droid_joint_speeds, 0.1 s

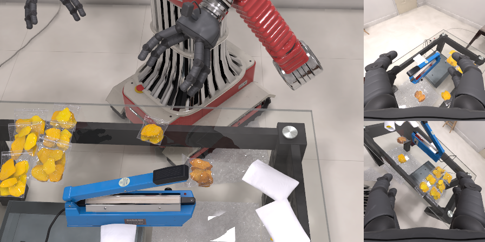R joints 65 28 -33 129 71 -84 67, 504 2 308, 24 75 -62, 94 -4 32, 126, tips 18 -74 147, 18 74 147, -18 74 147, -18 -74 147. L joints 28 64 42 134 -111 97 -66, 494 473 439, 84 5 -54, 4 -100 -3, 112, tips 18 65 147, 18 -64 147, -18 -64 147, -18 64 147. Torso joints 166. Camera 956 1052 1192, -41 -48 -78, -74 67 -2

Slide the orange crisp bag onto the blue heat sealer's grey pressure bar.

[0.00, 0.00, 0.00, 0.00, 0.00, 0.00, 0.00, 0.00, 0.000, 0.000, 0.000, 0.000, 0.000, 0.000, 0.000, 0.000, 0.000, 0.000, 0.000, 0.000, -0.15, 0.05, -0.13, 0.04, 0.00, 0.32, 0.47, 0.21, 0.000, 0.178, -0.038, 0.000, -0.238, -0.047, 0.000, -0.238, -0.047, 0.000, 0.238, -0.047, 0.000]
